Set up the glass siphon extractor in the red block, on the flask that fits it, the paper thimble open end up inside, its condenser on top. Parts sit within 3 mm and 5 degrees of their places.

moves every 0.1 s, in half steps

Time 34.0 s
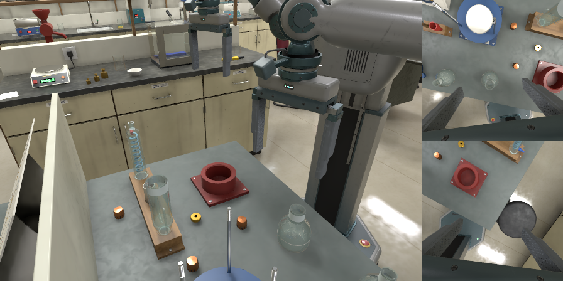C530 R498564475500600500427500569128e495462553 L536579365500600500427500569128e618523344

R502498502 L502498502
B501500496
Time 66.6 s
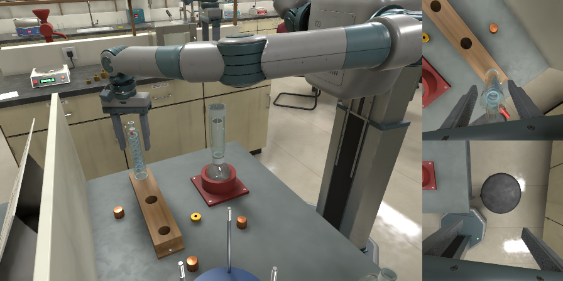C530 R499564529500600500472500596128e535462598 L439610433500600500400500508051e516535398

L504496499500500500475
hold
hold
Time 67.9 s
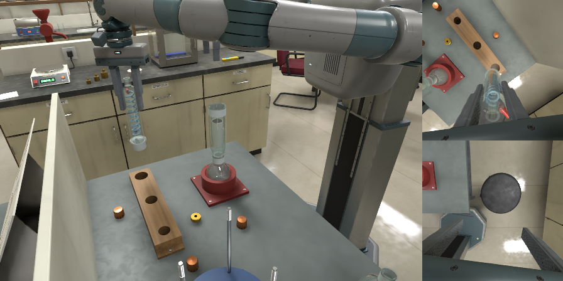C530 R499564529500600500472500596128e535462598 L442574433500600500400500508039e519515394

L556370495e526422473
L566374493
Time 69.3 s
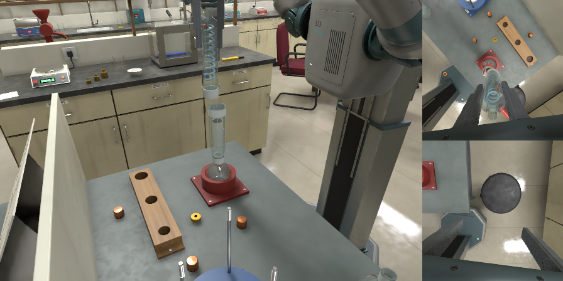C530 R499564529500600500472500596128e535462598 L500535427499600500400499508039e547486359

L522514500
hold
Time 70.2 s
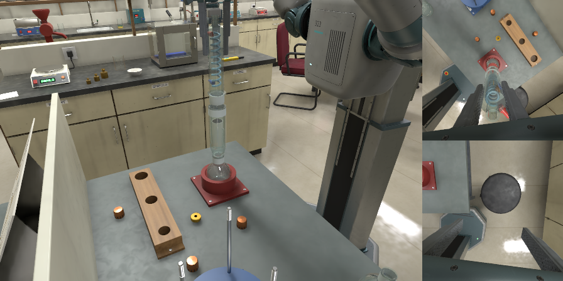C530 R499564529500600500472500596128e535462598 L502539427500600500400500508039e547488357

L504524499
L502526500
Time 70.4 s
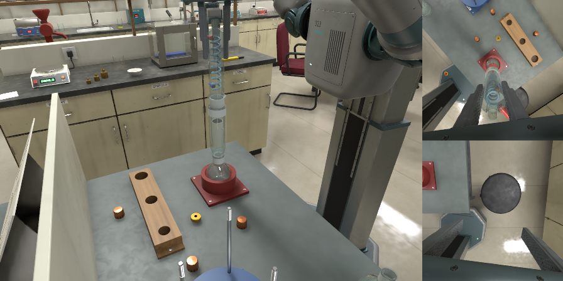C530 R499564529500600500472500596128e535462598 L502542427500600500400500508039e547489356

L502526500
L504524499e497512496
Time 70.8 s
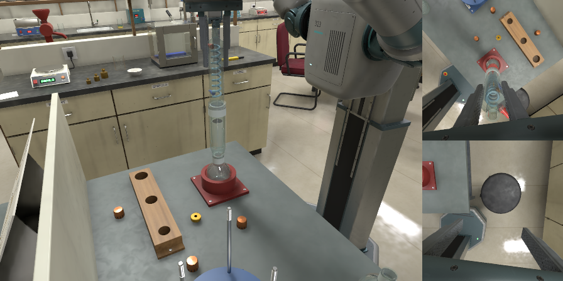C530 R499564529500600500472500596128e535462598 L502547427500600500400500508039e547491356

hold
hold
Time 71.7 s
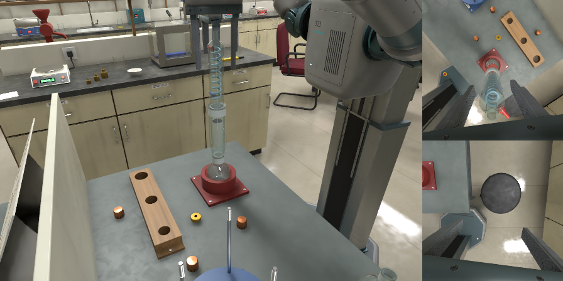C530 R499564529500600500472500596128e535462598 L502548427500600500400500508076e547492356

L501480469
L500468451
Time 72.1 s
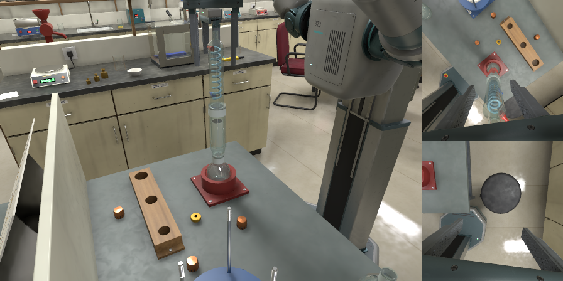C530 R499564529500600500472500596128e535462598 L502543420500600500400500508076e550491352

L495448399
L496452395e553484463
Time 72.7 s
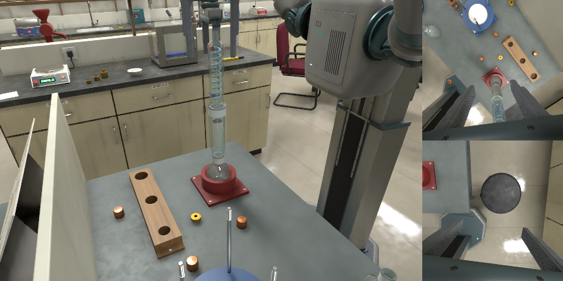C530 R499564529500600500472500596128e535462598 L500533396500600501400500509076e563488343

L498496474
hold
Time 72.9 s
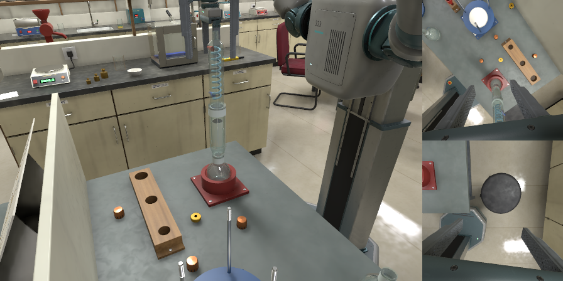C530 R499564529500600500472500596128e535462598 L499533393500600501400500508076e564488342

hold
hold
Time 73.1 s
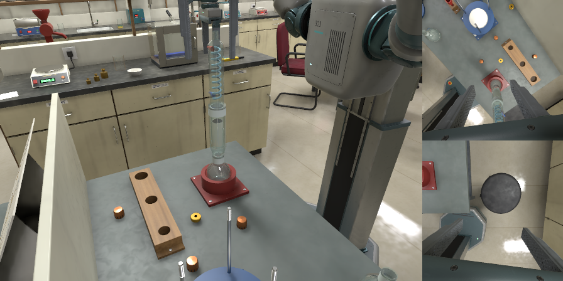C530 R499564529500600500472500596128e535462598 L499533392500600500400500508076e564488342

hold
hold
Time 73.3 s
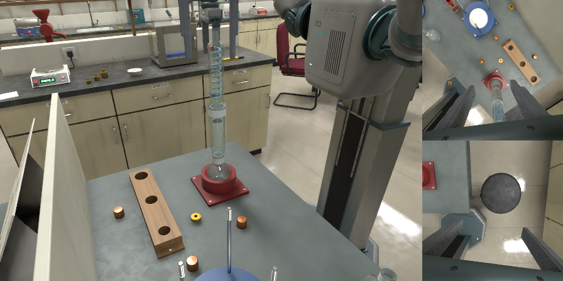C530 R499564529500600500472500596128e535462598 L499533392500600500400500508076e564488342

hold
hold
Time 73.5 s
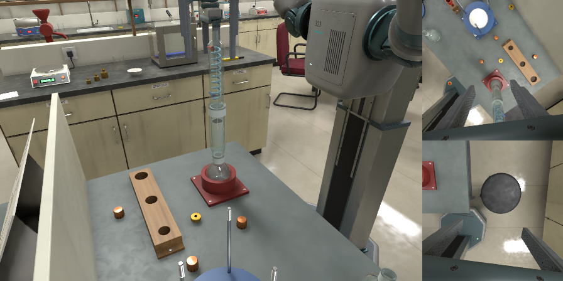C530 R499564529500600500472500596128e535462598 L499533392500600500400500508076e564488342

hold
L504498499
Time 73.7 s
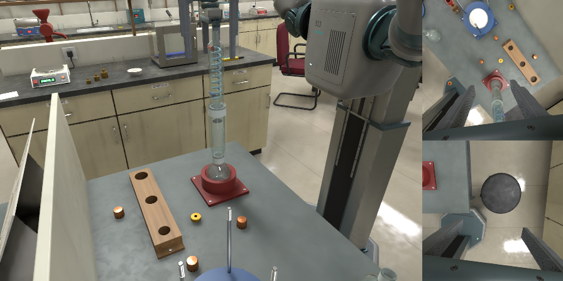C530 R499564529500600500472500596128e535462598 L499533392500600500400500508076e564488342

hold
hold
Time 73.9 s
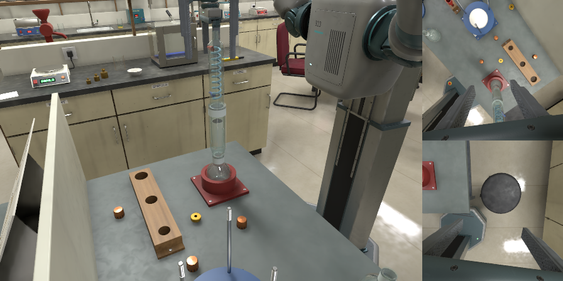C530 R499564529500600500472500596128e535462598 L499533392500600500400500508076e564488342

done
